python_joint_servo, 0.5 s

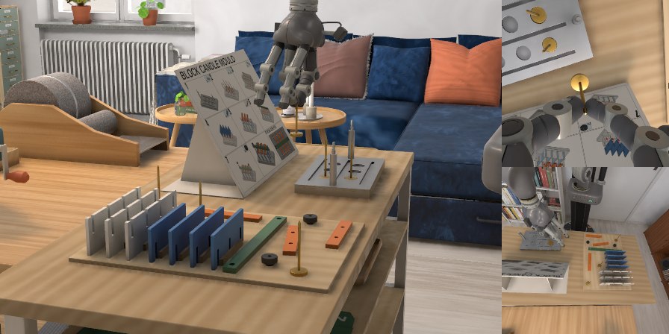R joints 38 24 31 99 -26 69 -105, 590 -99 984, 3 11 -99, 18 98 11, 0, tips 0 -13 175, 30 94 177, 0 9 177, -30 95 176. Torso joints 696. Camera -26 1428 1264, 41 -87 -26, -90 -43 -1
arm.servo_j([0.670, 0.426, 0.540, 1.731, -0.457, 1.213, -1.832])
arm.gripper.move(0.000)
arm.move_thumb(0.000, -0.013, 0.175)
arm.move_index(0.030, 0.094, 0.177)
arm.move_middle(0.000, 0.009, 0.177)
arm.move_ring(-0.030, 0.095, 0.176)
torso.move(0.696)

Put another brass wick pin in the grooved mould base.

arm.servo_j([0.809, 0.469, 0.484, 1.787, -0.439, 1.123, -1.976])
arm.move_thumb(0.000, -0.003, 0.171)
arm.move_index(0.030, 0.095, 0.176)
arm.move_middle(0.000, -0.006, 0.170)
